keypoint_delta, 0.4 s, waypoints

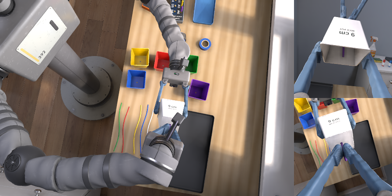R 68 766 19, 20 92 34, 94 -9 -32, 1. L 82 844 85, -17 -18 -97, -98 0 17, 86. Camera 1211, 0 99 16, 100 0 0

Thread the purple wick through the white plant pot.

R503587442524500491532491491 L513549450512546489505547499
